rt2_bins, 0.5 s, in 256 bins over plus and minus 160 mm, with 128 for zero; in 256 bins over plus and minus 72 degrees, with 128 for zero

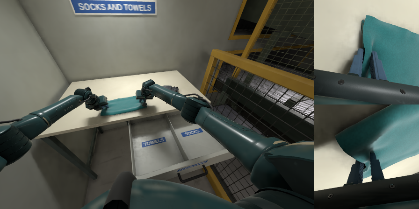R 725 -72 841, 51 19 -84, -3 98 21, 16. L 719 182 841, 51 -17 -84, 0 -98 20, 16. Base. Head -15 40. Camera 109 -22 1313, 74 -20 -64, -26 -97 0

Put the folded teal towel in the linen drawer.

0 128 136 130 128 128 128 242 128 120 129 128 128 128 239 128 128 128 128 128
